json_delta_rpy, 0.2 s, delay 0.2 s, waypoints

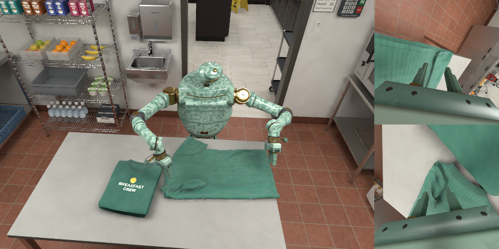R 665 -224 123, 28 29 -91, -65 -64 -41, 41. L 560 375 113, 59 -1 -81, 80 12 58, 41. Base. Camera 1569 -104 1297, -75 -1 -66, -1 100 0

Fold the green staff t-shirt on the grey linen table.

{"right": {"position": {"x": -12.5, "y": 27.6, "z": 11.4}, "rotation": {"roll": -2.7, "pitch": 2.8, "yaw": -3.8}, "grip": 0.41}, "left": {"position": {"x": -19.2, "y": 2.1, "z": 13.4}, "rotation": {"roll": -2.1, "pitch": 2.9, "yaw": 3.2}, "grip": 0.41}}
